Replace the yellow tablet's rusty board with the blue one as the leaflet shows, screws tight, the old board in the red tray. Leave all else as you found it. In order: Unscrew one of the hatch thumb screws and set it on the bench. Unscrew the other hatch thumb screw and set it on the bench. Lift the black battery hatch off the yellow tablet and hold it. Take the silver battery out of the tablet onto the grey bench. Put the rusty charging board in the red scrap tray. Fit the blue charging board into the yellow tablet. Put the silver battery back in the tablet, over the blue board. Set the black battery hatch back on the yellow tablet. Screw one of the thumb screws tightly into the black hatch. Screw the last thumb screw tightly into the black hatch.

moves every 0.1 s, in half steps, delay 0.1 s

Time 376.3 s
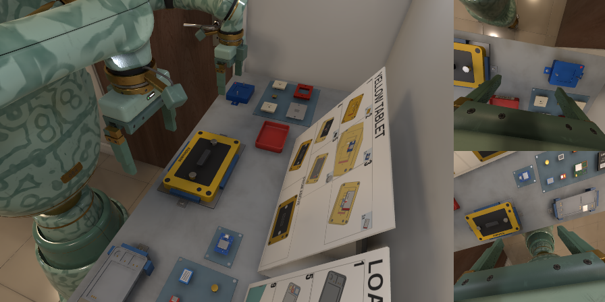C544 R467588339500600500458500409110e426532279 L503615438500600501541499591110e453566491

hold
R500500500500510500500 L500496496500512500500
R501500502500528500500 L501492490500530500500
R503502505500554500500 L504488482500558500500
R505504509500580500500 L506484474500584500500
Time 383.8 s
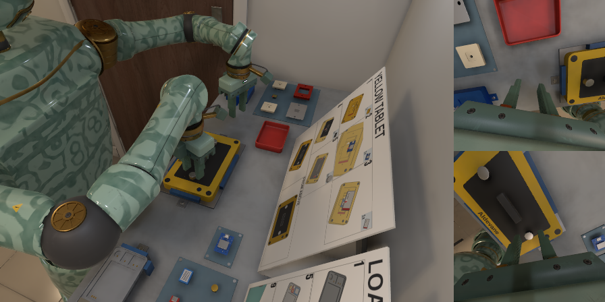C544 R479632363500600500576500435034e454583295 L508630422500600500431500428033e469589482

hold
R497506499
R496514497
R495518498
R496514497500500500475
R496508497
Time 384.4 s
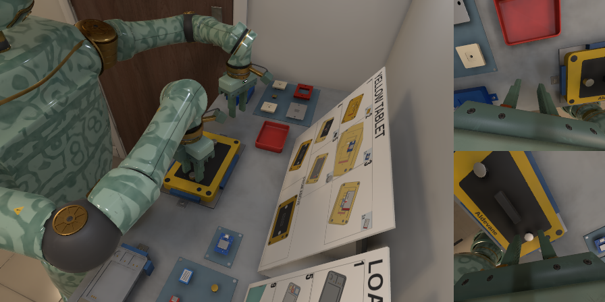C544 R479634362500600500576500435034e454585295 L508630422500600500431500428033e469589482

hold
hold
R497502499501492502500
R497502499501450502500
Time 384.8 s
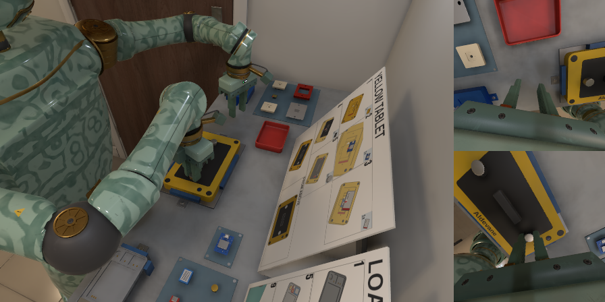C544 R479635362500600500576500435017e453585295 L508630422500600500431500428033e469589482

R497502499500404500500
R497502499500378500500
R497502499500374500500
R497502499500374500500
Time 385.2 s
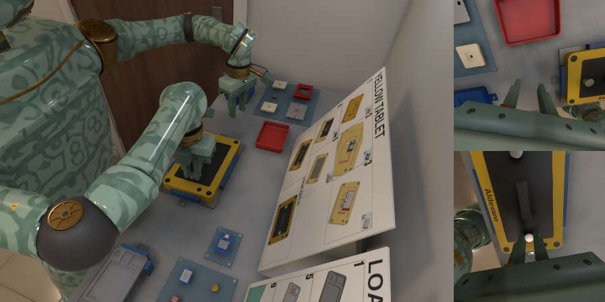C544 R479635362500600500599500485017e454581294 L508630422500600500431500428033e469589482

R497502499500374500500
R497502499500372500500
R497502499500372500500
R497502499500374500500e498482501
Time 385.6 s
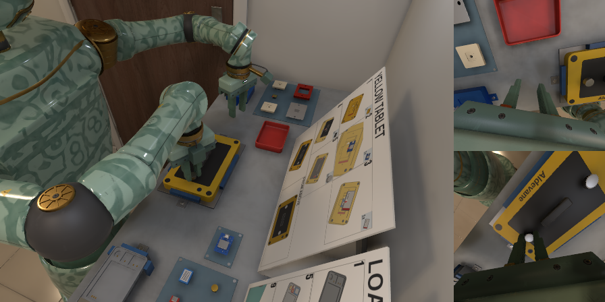C544 R479635362500600500573500568017e453575295 L508630422500600500431500428033e469589482

R497502499500374500500
R497502499500372500500
R497504499502374499500
R497504499502374499500
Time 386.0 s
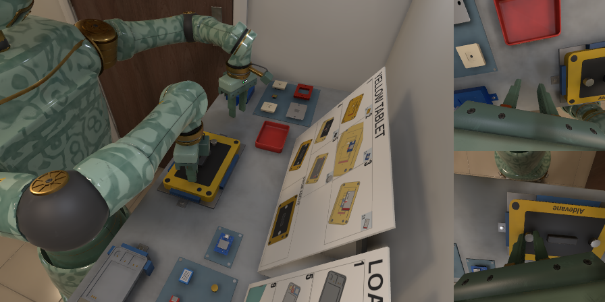C544 R479635362500600500492500600017e453570296 L508630422500600500431500428033e469589482

R497504499500372500500
R497504499500372500500
R497504499500372500500
R497504499500374500500
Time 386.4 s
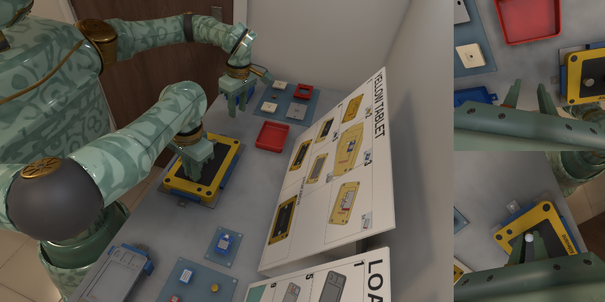C544 R479635362500600500417500556017e453566296 L508630422500600500431500428033e469589482

R497504499500372500500
R497504499500372500500
R497504499500374500500
R497504499500374500500
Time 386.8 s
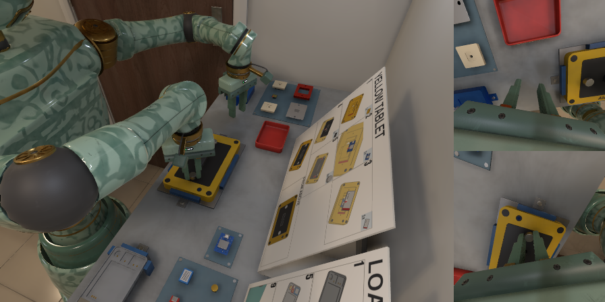C544 R479635362500600500404500470017e452562297 L508630422500600500431500428033e469589482

R497504499500374500500
R497504499500372500500
R497504499500380500500
R497504499500422500500
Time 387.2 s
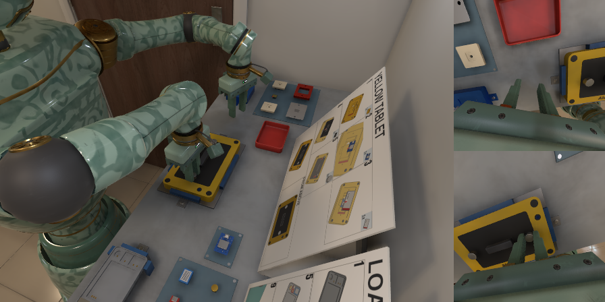C544 R479635362500600500463500407017e452560298 L508630422500600500431500428033e469589482

R497504499500476500510
R497504499500542500500
R497502499500594500500e503516494
R500498500500620500500
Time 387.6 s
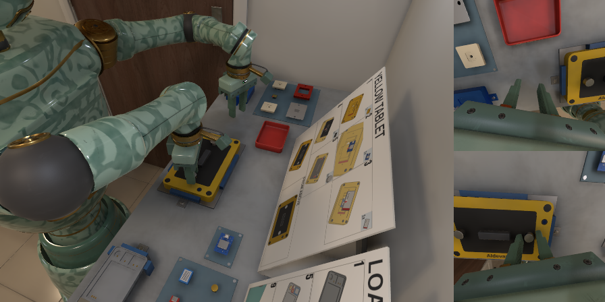C544 R479635362500600500484500401027e452560298 L508630422500600500431500428033e469589482

R500498500498626501500
R500498500500626500500
R498500501500626500500
R499500498500626500500
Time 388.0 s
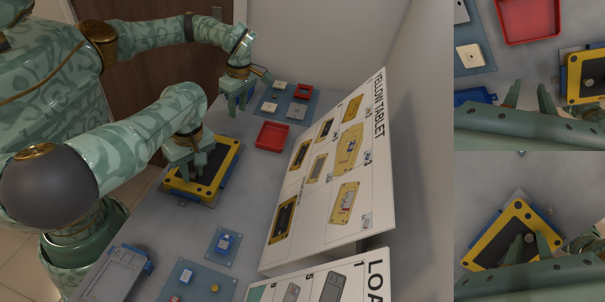C544 R479635362500600500414500449027e452562297 L508630422500600500431500428033e469589482

R500498500498626501500
R498498501498626501500
R498500501499626498500
R499500498499624498500e501524490
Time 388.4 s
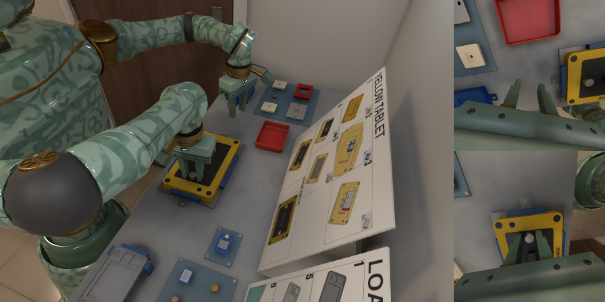C544 R479635362500600500407500536027e453565297 L508630422500600500431500428033e469589482

R497500499500624500500
R498500501498626501500
R498500501498626501500
R500498500500626500500
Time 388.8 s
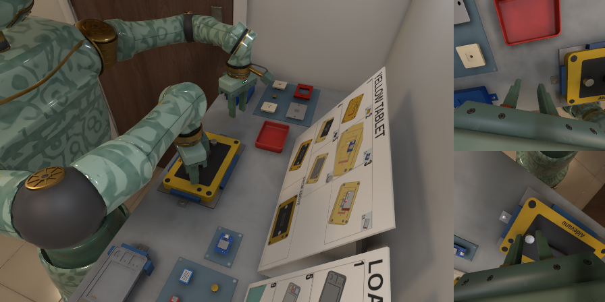C544 R479635362500600500470500595027e453569295 L508630422500600500431500428033e469589482

R500500500500626500500
R499500498498624501500
R498500501498624501500
R498498501499626498500
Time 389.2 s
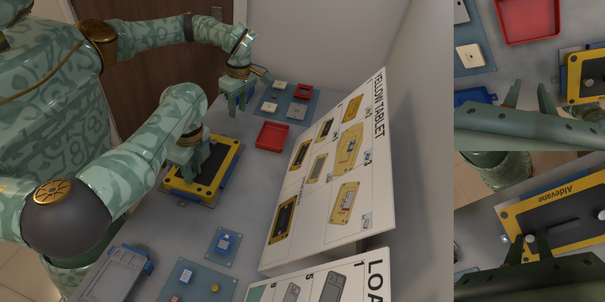C544 R479635362499600500556500583027e453574295 L508630422500600500431500428033e469589482

R498498501499626498500
R499498498498624501500
R499500498499624503500
R500500500500626500500e500538500
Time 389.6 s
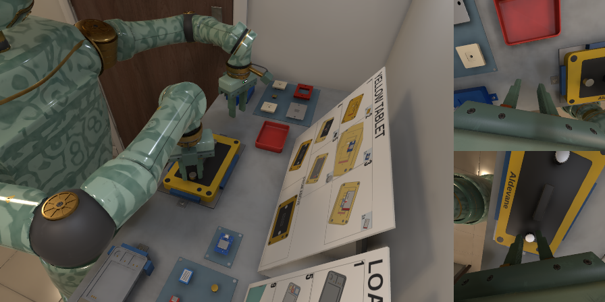C544 R479635362500600500600500508027e454579294 L508630422500600500431500428033e469589482

R498500501499618498500
R498500501500576500500
hold
R500498500500504500500
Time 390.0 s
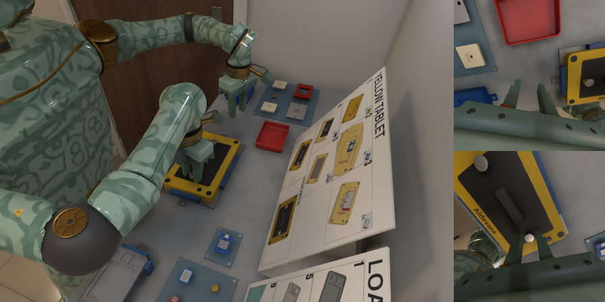C544 R479635362500600500577500437027e453585294 L508630422500600500431500428033e469589482

hold
hold
hold
R498500501500450500482
R498500501500402500500
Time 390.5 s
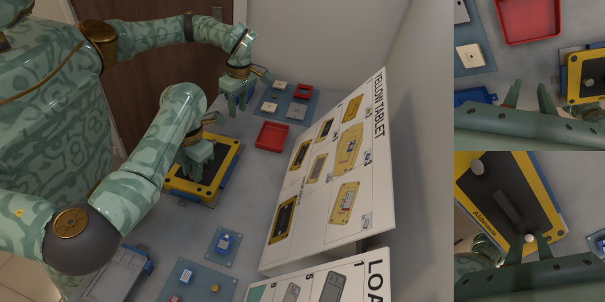C544 R479635362500600500578500437027e453585294 L508630422500600500431500428033e469589482

R499498498500378500500
R499498498500376500500
R499500498502378499500
R497500499502376499500
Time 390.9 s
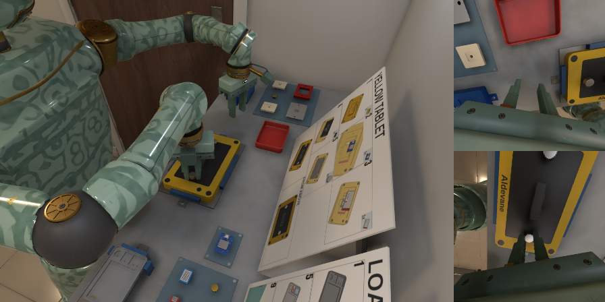C544 R479635362500600500598500518017e454579294 L508630422500600500431500428033e469589482

R497500499500376500500
R497500499500376500500
R497500499500378500500
R497500499500378500500
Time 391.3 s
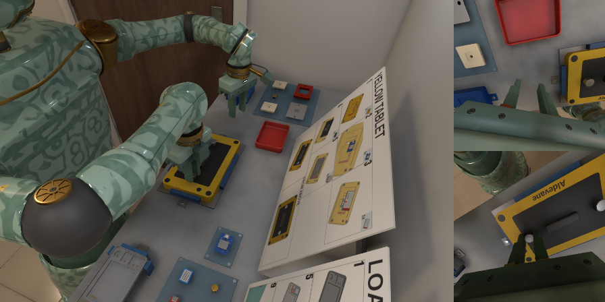C544 R479635362500600500548500588017e453573295 L508630422500600500431500428033e469589482

R497500499502376499500
R497500499502376499500
R497500499502376499500
R497500499500376500500
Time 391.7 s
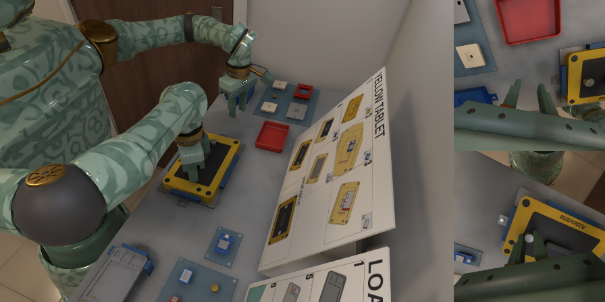C544 R479635362500600500463500593017e453568296 L508630422500600500431500428033e469589482

R499500498500376500500
R499500498500376500500
R499500498502378499500
R499500498502378499500
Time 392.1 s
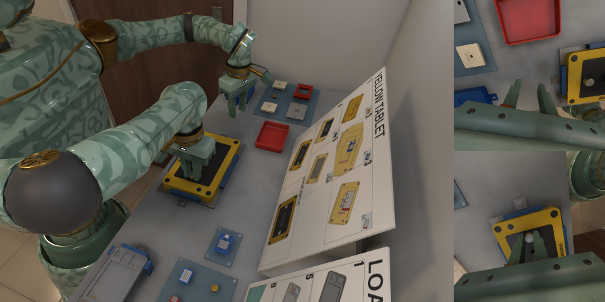C544 R479635362500600500405500530017e453564297 L508630422500600500431500428033e469589482

R499500498502376499500
R499500498500376500500
R499500498500376500500
R499500498500376500500
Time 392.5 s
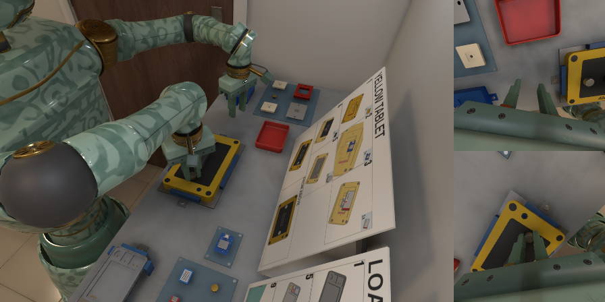C544 R479635362500600500416500446017e452562297 L508630422500600500431500428033e469589482

R499500498502376499500
R499500498502376499500
R499500498502378499500
R499500498500386500500
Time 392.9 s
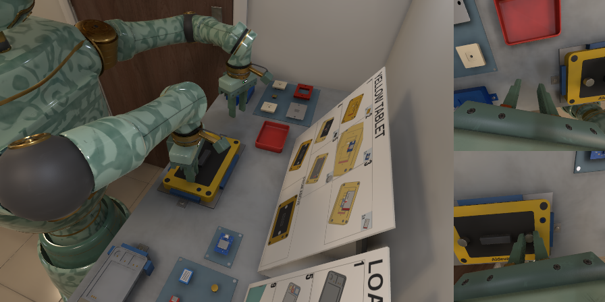C544 R479635362500600500489500401017e452559298 L508630422500600500431500428033e469589482

R499500498500424500500
R499500498500476500510
R499500498500544500500
R500500500500594500500
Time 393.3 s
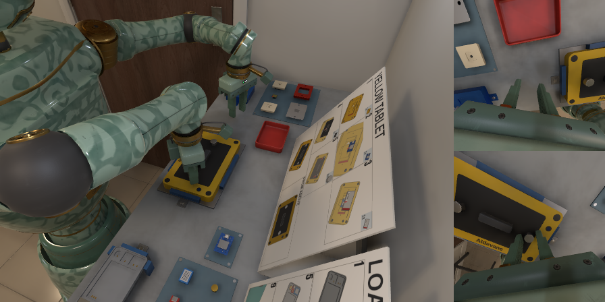C544 R479635362500600500528500404027e452558299 L508630422500600500431500428033e469589482

R498500501500618500500e503512496
R498498501500624500500
R498498501500626500500
R500500500498624501500
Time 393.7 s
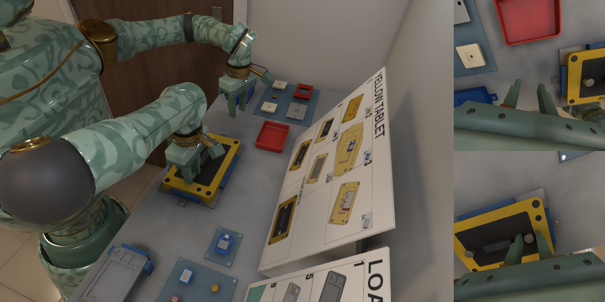C544 R479635362500600501448501415027e452560298 L508630422500600500431500428033e469589482

R500500500498624501500e503514496
R500498500499624498500
R497498499499624498500
R497498499500622500500
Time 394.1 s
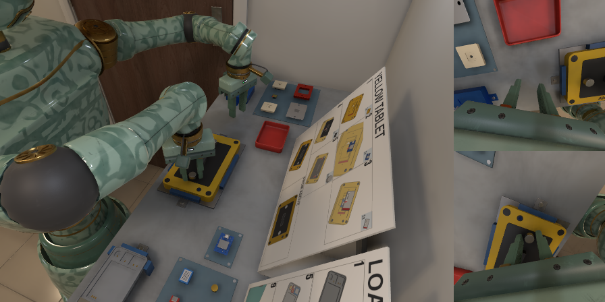C544 R479635362500600500401500487027e452563297 L508630422500600500431500428033e469589482

R500500500500622500500
R500500500498624501500e504520498
R500500500498624501500
R498498501500624500500
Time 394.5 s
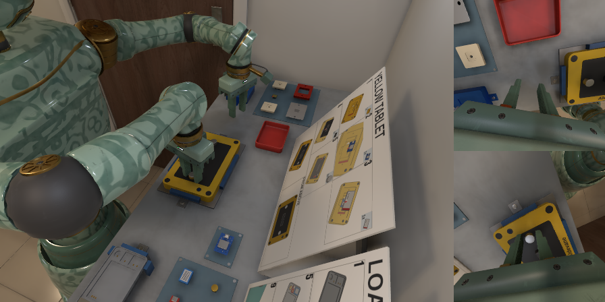C544 R479635362500600500427500568027e453566296 L508630422500600500431500428033e469589482

R498498501499624498500
R498500501500622500500
R498500501498624501500
R499500498498624501500e503528496
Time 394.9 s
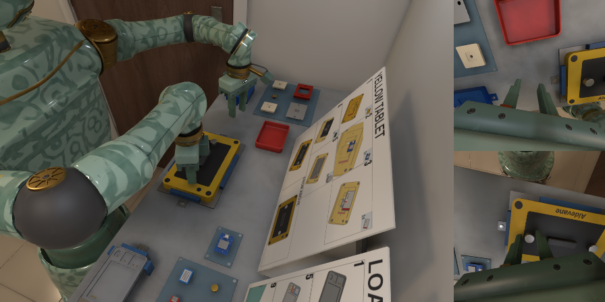C544 R479635362500600500506500600027e453569295 L508630422500600500431500428033e469589482

R498498501500624500500
R500500500500624500500
R500500500498624501500
R499500498498622501500
